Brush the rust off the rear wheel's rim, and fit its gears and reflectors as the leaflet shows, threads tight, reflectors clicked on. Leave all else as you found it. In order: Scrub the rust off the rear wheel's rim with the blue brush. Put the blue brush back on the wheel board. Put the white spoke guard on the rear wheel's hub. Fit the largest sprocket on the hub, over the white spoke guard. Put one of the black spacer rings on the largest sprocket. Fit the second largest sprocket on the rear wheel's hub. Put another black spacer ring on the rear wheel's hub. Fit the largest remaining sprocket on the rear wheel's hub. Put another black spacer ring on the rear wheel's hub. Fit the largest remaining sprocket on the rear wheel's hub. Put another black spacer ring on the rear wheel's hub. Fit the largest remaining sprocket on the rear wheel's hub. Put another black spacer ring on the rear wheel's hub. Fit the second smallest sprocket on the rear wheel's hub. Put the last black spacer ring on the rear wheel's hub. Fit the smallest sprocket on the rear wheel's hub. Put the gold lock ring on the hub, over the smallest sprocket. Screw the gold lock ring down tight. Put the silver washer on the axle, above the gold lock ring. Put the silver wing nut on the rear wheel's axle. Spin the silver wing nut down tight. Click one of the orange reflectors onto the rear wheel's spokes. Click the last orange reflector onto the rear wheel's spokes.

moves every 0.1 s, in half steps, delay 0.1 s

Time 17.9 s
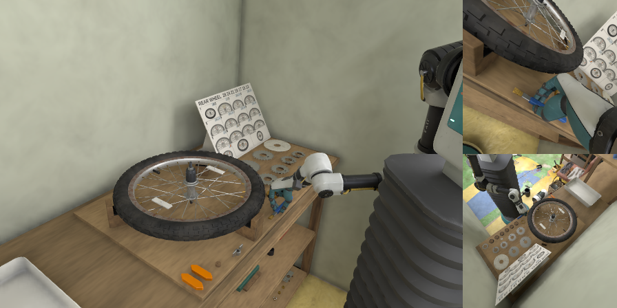C527 R549668487499600500419499558008t515534624i522557626m506557625r491540560l479540554e650616466

R499472498t503524490i499486494m499489494
R499464503t503524491i499487495m499489495l500501499
R500462524503506497500t503523491m500490495r500501499l500501499
R500462550506512493500i497488495r500501499
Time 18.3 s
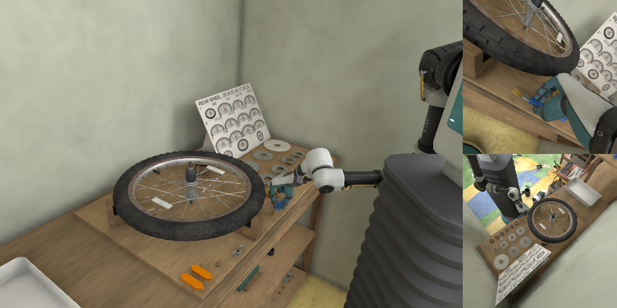C527 R549663488499600501419499559008t515533624i524556626m506557625r490541557l479540552e649615469

R501466574506518489500t502522492r500501499l500501499
R502468591507522486500t502521492r500501499
R502466600507524486500r500501499
R503466601510526487500i498489496
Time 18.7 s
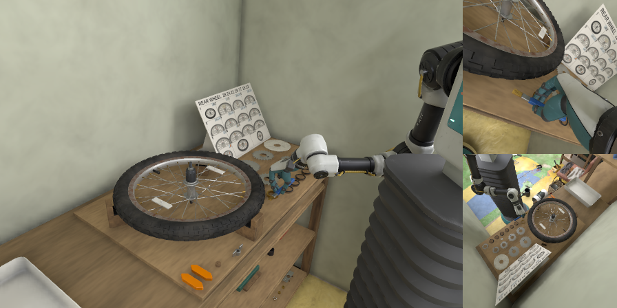C527 R550656505508600504428503570009t515533624i524556626m506557625r490542556l478542551e644610488

R504466601510526487500
R504466601509524485500
R504466601509524485500
R504466601509524485500
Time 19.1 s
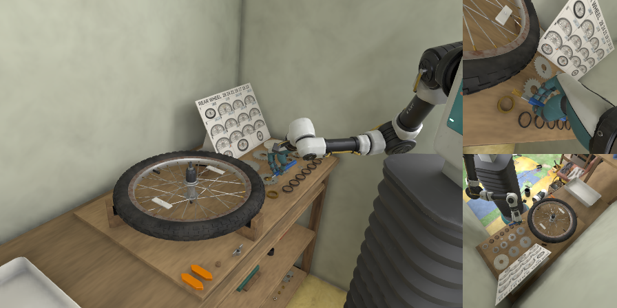C527 R552649527519598508443505582009t515533624i525556626m506557625r490542556l478542551e637599505

R504466599507524486500
R503466601510524487500
R503466601510526487500
R504466601509526485500
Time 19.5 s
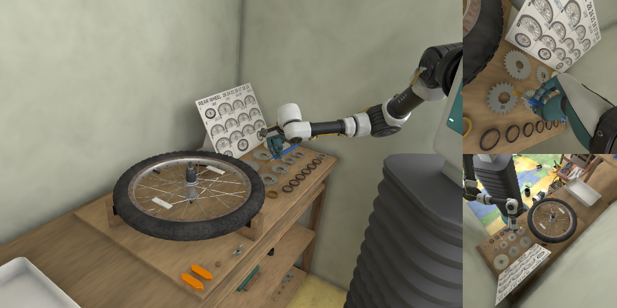C527 R553643549530595509459505591009t515533624i525556626m506557625r490542556l478542551e629591513

R503466601509524485500
R504468601510524487500
R505468596510522487500
R505470592508520488500t503521492
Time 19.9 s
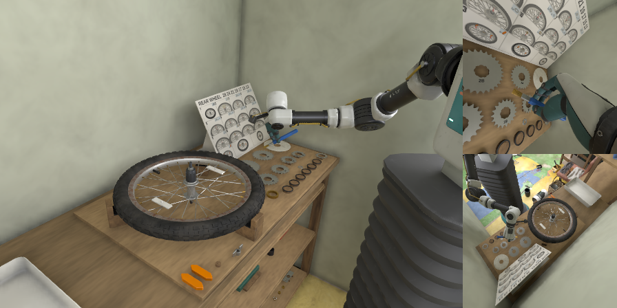C527 R554636571540591507477503597009t515533624i525556626m506557625r490542556l478542551e614589513

R503476568507516491500
R502484545506512493500
R502492519
R502494504504500498500i497488495
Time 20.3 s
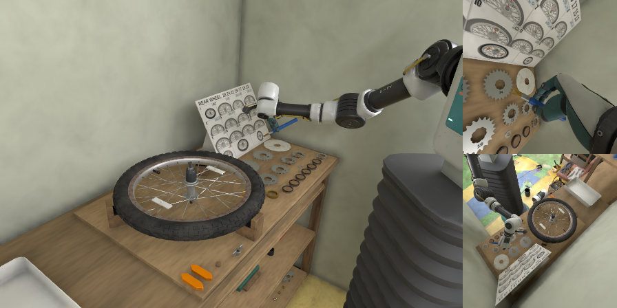C527 R555632585547588504488501599009t516533624i525556626m506557625r490542556l478542551e602586511

hold
hold
Rt503522492
hold
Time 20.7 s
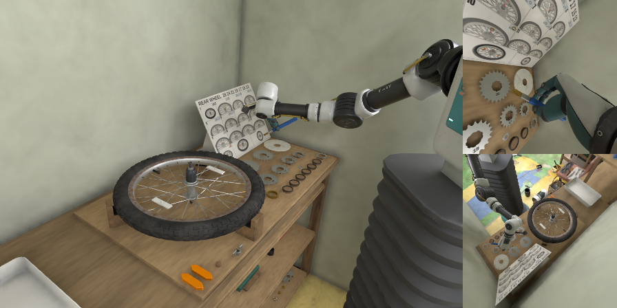C527 R555632585547588506488500599009t516533624i525556626m506557625r490542556l478542551e602586511

Rt504523491
R503496497
hold
hold
hold
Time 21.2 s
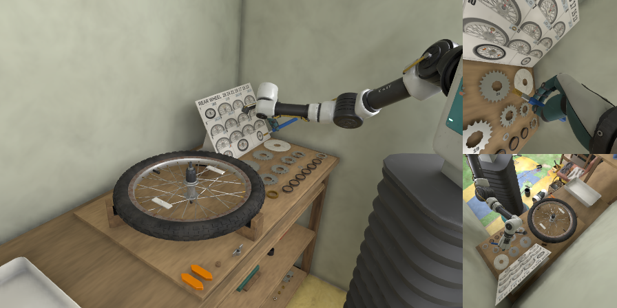C527 R555632585547588506488500599009t516533624i525556626m506557625r490542556l478542551e603586511

Rt503523491i496487495 B501499504
B505496515
R501496497 B510493530
Ri498486494 B515489544
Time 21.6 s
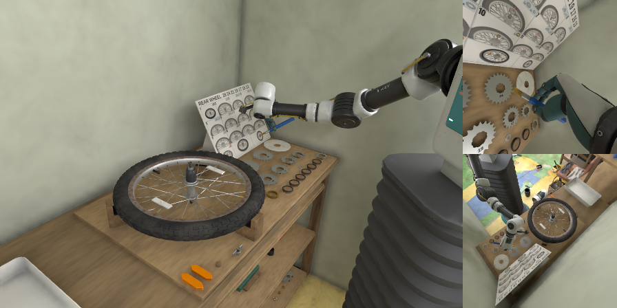C527 R546632582546588508483500599009t516534624i523557626m506557625r490542556l478542551e596586511

Rt503524491m499489495 B520486557
B523485565
B525484570
B524484570
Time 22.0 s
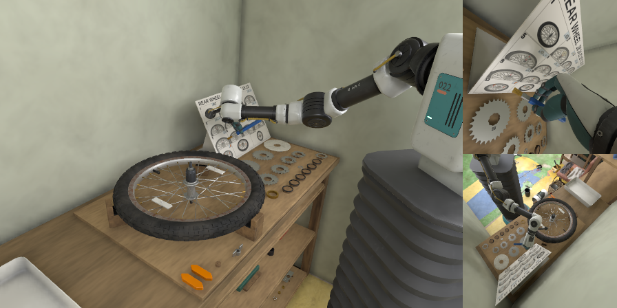C527 R504633568545588516465500594008t516533624i525556626m506557625r490542556l478542551e567586507

B523485567
Rt503523491m499490495 B521486562
B517488550
B512491537
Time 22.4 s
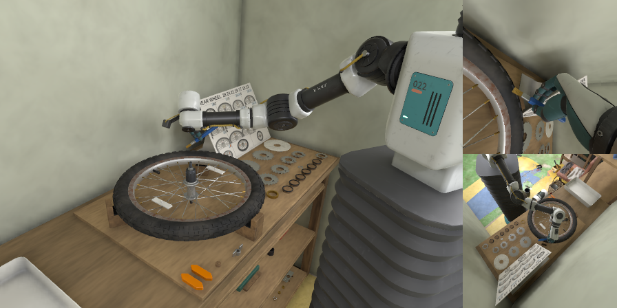C527 R467632547541588525449500586008t516533624i525556625m505557625r490542556l478542551e541586499

B507495520
hold
hold
hold
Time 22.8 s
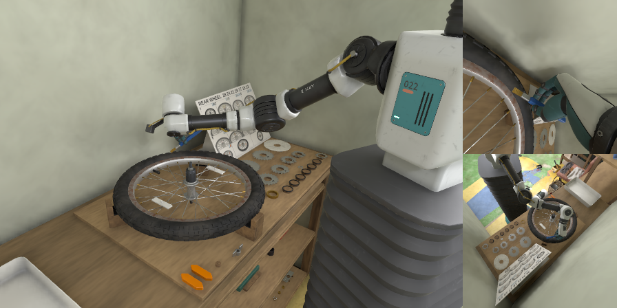C527 R461632542540588526446500584008t516533624i525556625m505557625r490542556l478542551e536586497

hold
hold
R498504498
R496508496
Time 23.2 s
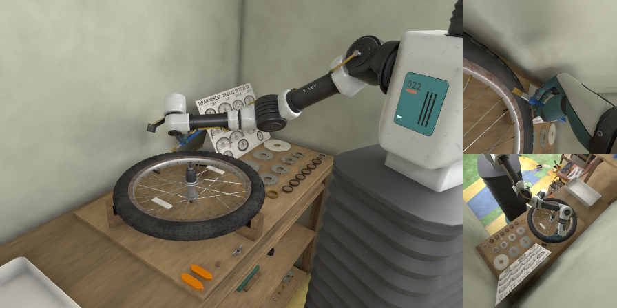C527 R461633542540588526446500584008t516533624i525556625m505557625r490542556l478542551e535586496

R498510496
R502510498
hold
hold
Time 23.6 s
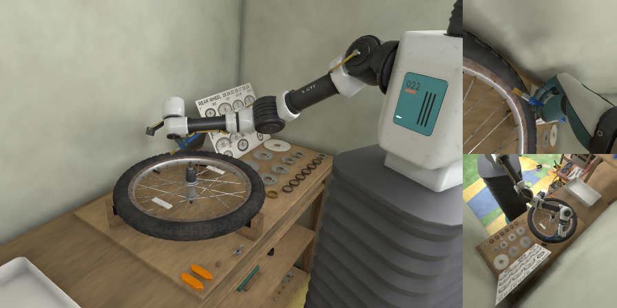C527 R460635542540588526446500584008t516533624i525556625m505557625r490542556l478542551e534587494

R502496498
hold
hold
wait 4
R506484502t502523492m500490495
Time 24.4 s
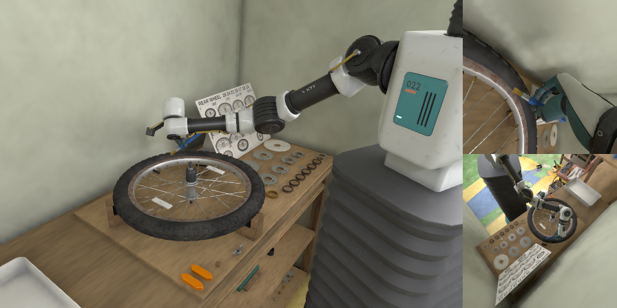C527 R460636542540588526446500584008t516533624i525556625m505557625r490542556l478542551e534587494

R510476506502502498500
R517482523504504494500
R525492535506504490500
R525498535506504490500
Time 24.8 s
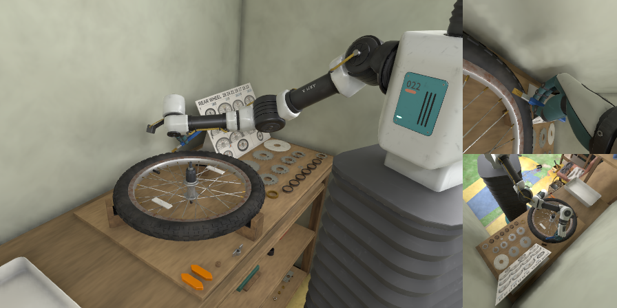C527 R462633545543586527447500585009t516533625i525556625m506557625r490542556l478542551e534585496

R519498525504504492500
R511496512t502522492i497488495m500491495
Rt502521492
hold
